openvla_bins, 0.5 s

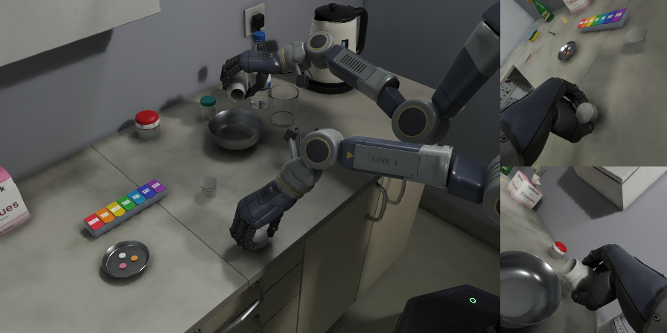R -36 -198 1167, -53 54 65, -85 -40 -35, 41, tips 15 19 124, 21 74 125, 5 76 125, -13 76 121, -28 88 110. L 16 135 912, 2 77 64, 98 -15 16, 35, tips 14 -23 124, 21 -73 125, 4 -73 126, -12 -67 122, -28 -68 109. Camera 1475, -2 -76 -64

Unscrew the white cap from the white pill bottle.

116 133 127 163 86 112 71 128 128 128 128 128 128 128 128 128 129 128 128 128 128 128 128 131 131 128 128 128 52 128 128 128 128 128 128 128 128 128 128 128 128 128 128 128
